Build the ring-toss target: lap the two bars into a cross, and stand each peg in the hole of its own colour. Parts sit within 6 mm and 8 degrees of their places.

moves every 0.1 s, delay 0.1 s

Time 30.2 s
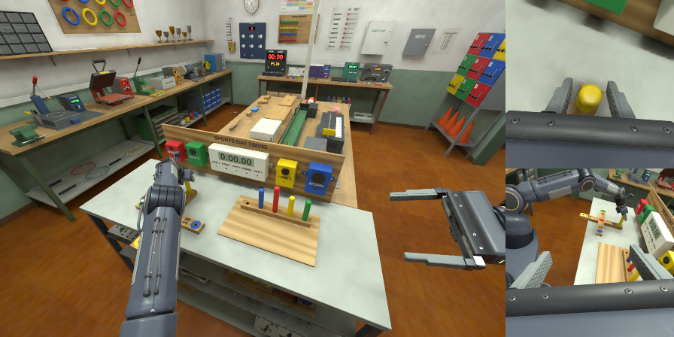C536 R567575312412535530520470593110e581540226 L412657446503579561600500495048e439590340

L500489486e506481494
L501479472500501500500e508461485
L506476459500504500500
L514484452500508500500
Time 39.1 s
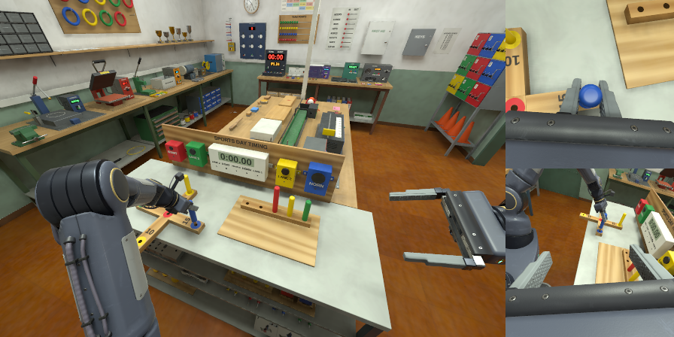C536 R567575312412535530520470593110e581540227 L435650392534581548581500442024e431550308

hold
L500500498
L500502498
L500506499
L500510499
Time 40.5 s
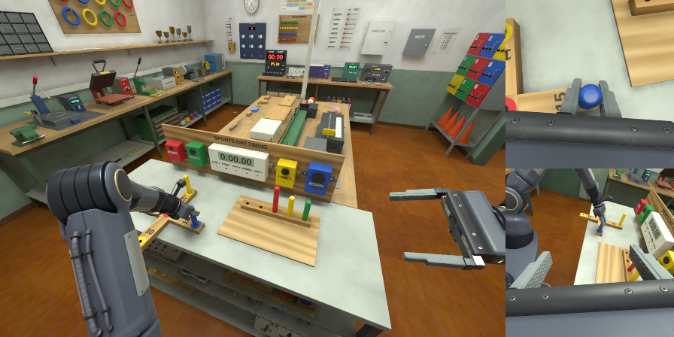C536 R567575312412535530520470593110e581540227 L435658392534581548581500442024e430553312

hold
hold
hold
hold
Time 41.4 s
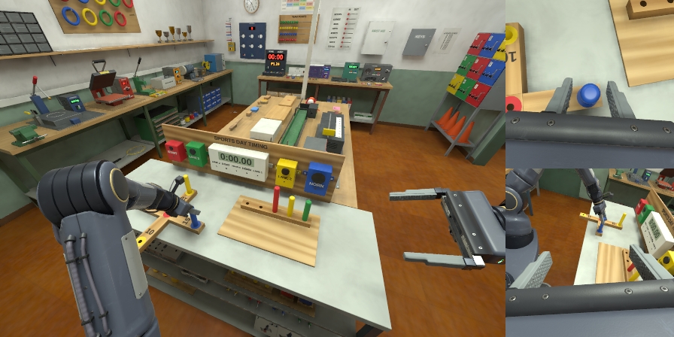C536 R567575312412535530520470593110e581540227 L435651391534581548581500442048e431550307

L537474512500505500500e521494498
L550487514500506500500
L556494512500507500500
L558494509501508500500
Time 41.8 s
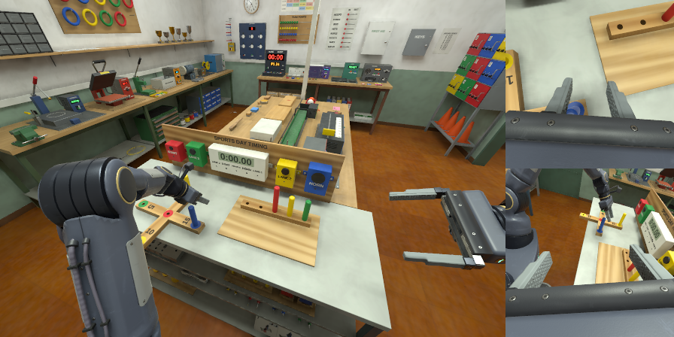C536 R567575312412535530520470593110e581540227 L448640395537581545577500437048e438547306

L558493507501507499500
L557494505501507499500
L558494505501507499500
L559494505500507500500
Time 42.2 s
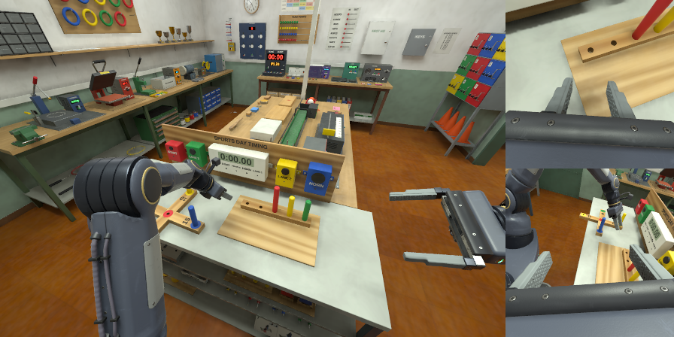C536 R567575312412535530520470593110e581540227 L472638399542580542570500429048e447548308

L559494505500507500500
L557494504501507499500
L557494504501507499500
L554494505501506499500
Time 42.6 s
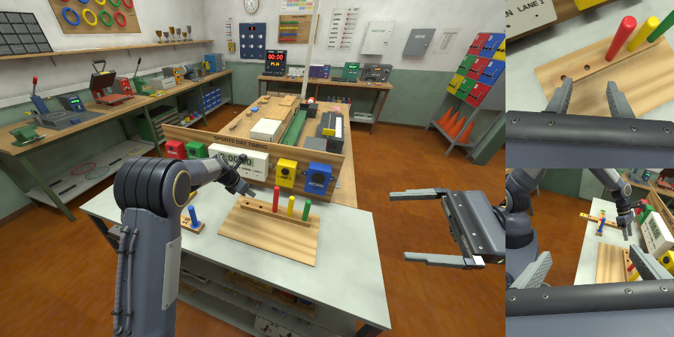C536 R567575312412535530520470593110e581540227 L497636401547580537563500422048e458550311

L547495504501506499500
L534496502500504499500
L518497501500502500500
L506498500
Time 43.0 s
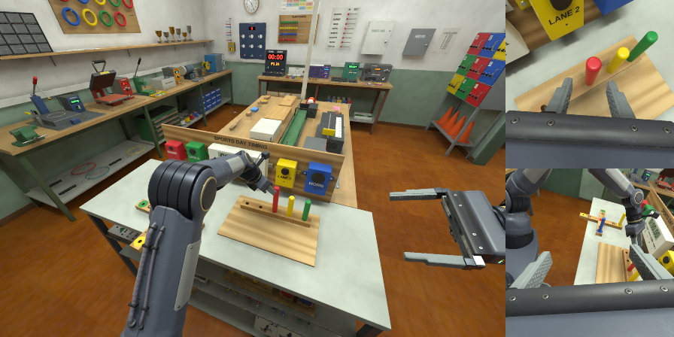C536 R567575312412535530520470593110e580540227 L517634403550580534556500417048e468554314

hold
hold
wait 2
L498499499
hold
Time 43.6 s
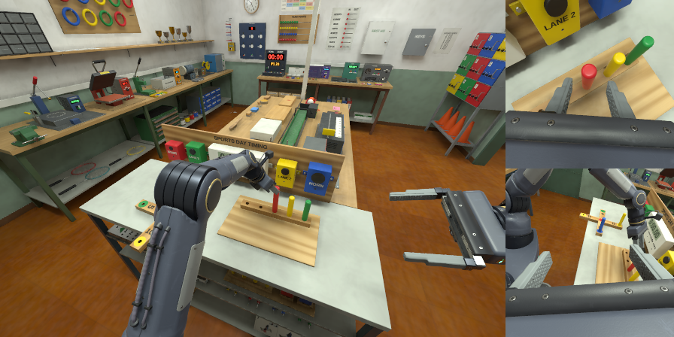C536 R567575312412535530520470593110e581540227 L518634403550580534556500417048e469555314

L498500499
hold
hold
L504508503
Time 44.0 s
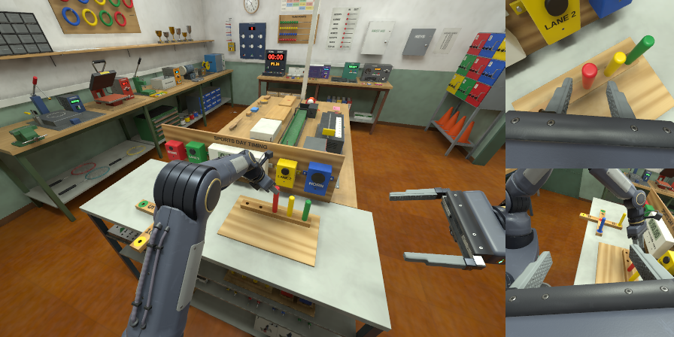C536 R567575312412535530520470593110e581540227 L518634403550580534556500417048e469555314

L510517507
L514523510
L515522510
L513519509
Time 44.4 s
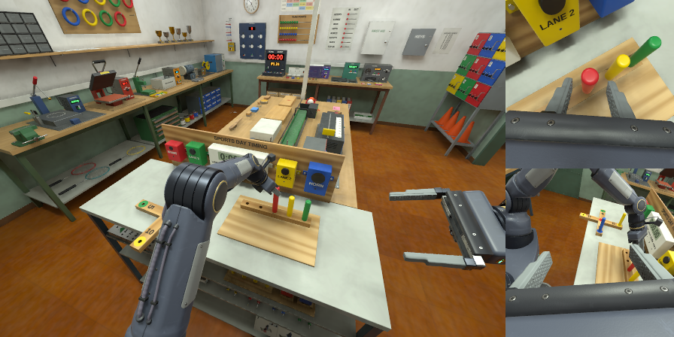C536 R567575312412535530520470593110e580540227 L522640406550580533556500417048e472559318

L511516507
L506509504
hold
hold
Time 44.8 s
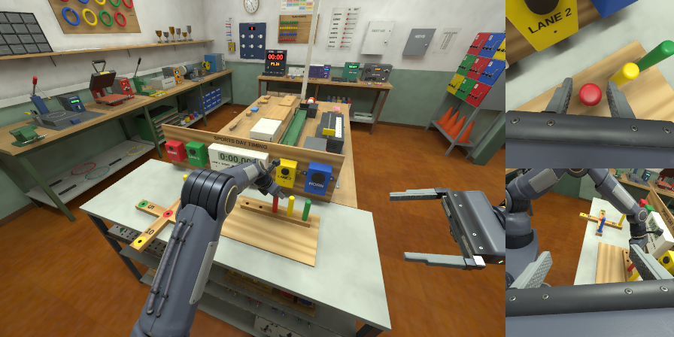C536 R567575312412535530520470593110e580540226 L527647409550580533556500417048e475565322

L499499499501500499460
L499499499500500500460
L499499499500500500460
hold
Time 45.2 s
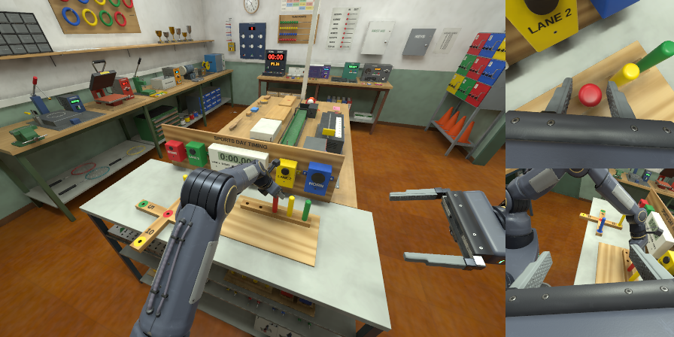C536 R567575312412535530520470593110e581540227 L527647409550580534556500417047e475565322

L499499499500500500468
hold
hold
hold
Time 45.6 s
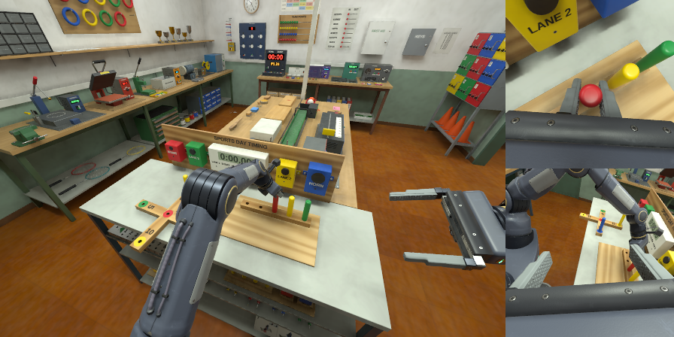C536 R567575312412535530520470593110e580540227 L527647409550580534556500417024e475565322

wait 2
L499483499
L496467500
L484461502500498500500
L469470504500495500500
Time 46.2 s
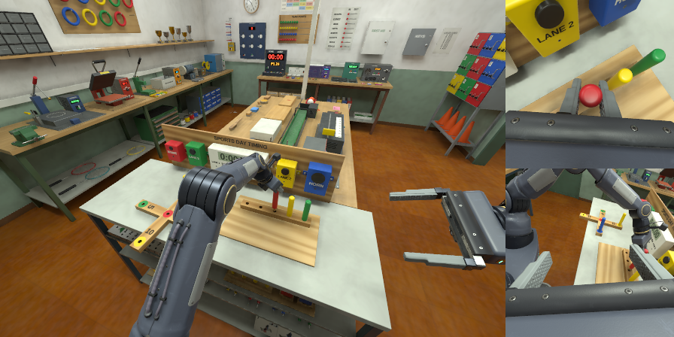C536 R567575312412535530520470593110e580540227 L526638409550580534556500417024e475562320

L454481506500493499500
L445493508500491500500
L442500509500491500500
L442500508500491500500
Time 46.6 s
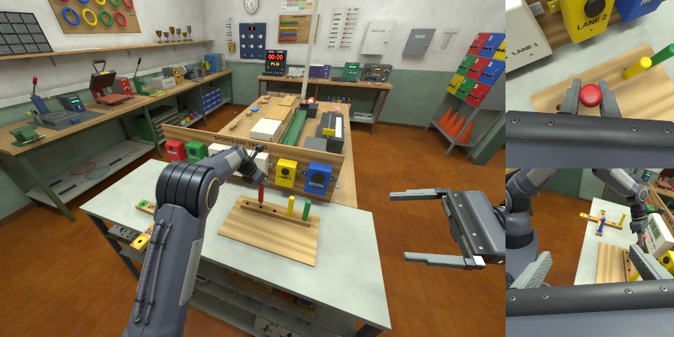C536 R567575312412535530520470593110e581540227 L507632412546580539565500424024e468557317

L440500507500490500500
L442500505500490500500
L440500504500490500500
L441499502500491500500
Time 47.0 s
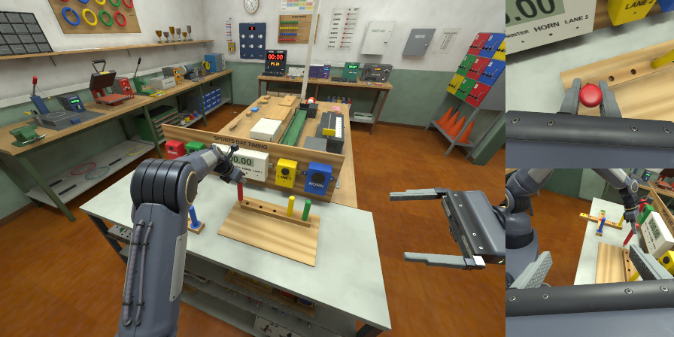C536 R567575312412535530520470593110e581540227 L483632415540580545575500433024e458555317

L442499500500491500500
L440500498500490501500e483497497
L442500495500490500500e484497496
L443500492500491500500
